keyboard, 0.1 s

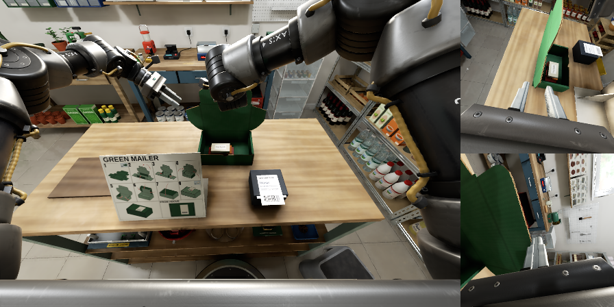R 7 263 567, 2 33 94, 0 -94 33, 0. L -220 333 578, 72 69 -1, -1 -1 -100, 33. Base. Head 0 49. Camera 1420, 0 75 66, 100 0 0

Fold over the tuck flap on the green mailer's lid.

R> f2 s6
